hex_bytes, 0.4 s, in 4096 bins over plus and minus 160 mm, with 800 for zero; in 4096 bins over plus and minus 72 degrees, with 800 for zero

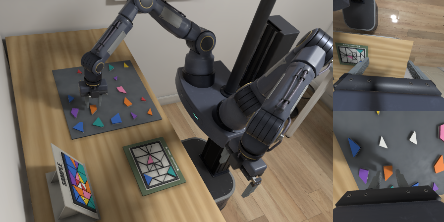R -163 963 926, 0 100 -1, 93 0 36, 41. L 323 728 473, 0 100 0, 43 0 -90, 110. Base. Camera 1000, 12 71 69, 99 -16 0

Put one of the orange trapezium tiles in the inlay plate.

7EE7FC862800800800A18800800800800800800000800800800
